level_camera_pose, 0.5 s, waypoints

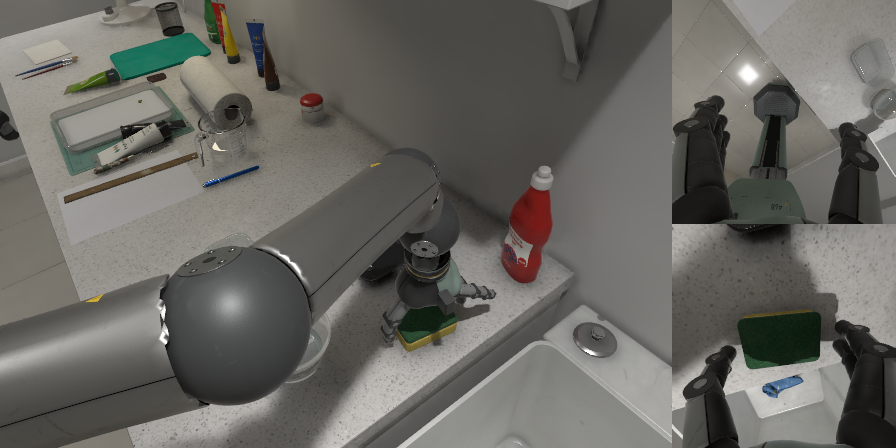R 94 638 457, 6 99 15, 90 -12 41, 114, tips 0 -67 146, 23 65 147, 0 65 147, -23 103 129. L -533 310 560, 0 100 0, 98 0 -18, 126, tips 0 76 145, 23 -74 147, 0 -74 147, -23 -74 147. Camera 1592, -5 68 73, 100 8 0
R524660364506599515590488541114t500500500i500500500m500500500r500500500 L367578390500600500598500482126t500500500i500500500m500500500r500500500

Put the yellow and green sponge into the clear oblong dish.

R523664364506599515590488541111t500501500i500499500m500499499
